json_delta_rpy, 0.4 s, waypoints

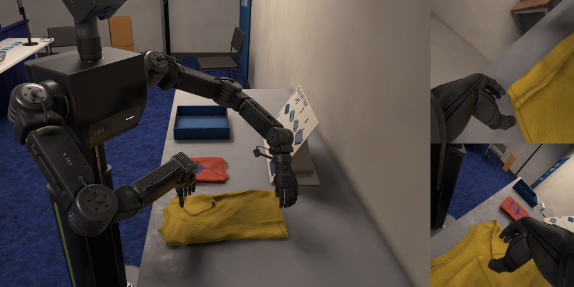R 278 106 83, 1 0 -100, -60 80 -1, 44, tips 12 11 105, 17 68 106, 3 67 105, -10 68 102, -23 70 92. L 541 287 84, 0 0 -100, -68 73 0, 44, tips 13 -11 104, 18 -68 105, 4 -68 105, -11 -68 102, -23 -70 92. Base. Camera 939 -651 808, -51 73 -46, 82 58 1

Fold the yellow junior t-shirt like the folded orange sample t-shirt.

{"right": {"position": {"x": -67.9, "y": 70.0, "z": -24.7}, "rotation": {"roll": 0.1, "pitch": 0.0, "yaw": 0.0}, "thumb": {"thumb_x": -0.2, "thumb_y": -0.5, "thumb_z": -0.1}, "index": {"index_x": 0.0, "index_y": -0.1, "index_z": 0.0}, "middle": {"middle_x": 0.0, "middle_y": -0.1, "middle_z": 0.0}, "little": {"little_x": 0.2, "little_y": -0.2, "little_z": -0.2}}, "left": {"position": {"x": -86.8, "y": 111.4, "z": -25.3}, "rotation": {"roll": 0.3, "pitch": -0.2, "yaw": 0.0}, "grip": 0.57, "thumb": {"thumb_x": 0.1, "thumb_y": 0.3, "thumb_z": 0.3}, "index": {"index_x": 0.0, "index_y": -0.3, "index_z": 0.0}, "middle": {"middle_x": -0.1, "middle_y": -0.2, "middle_z": 0.0}, "little": {"little_x": 0.3, "little_y": 0.0, "little_z": -0.4}}, "base": {"forward": 0.0, "left": 0.1, "turn_left": 0.0}}
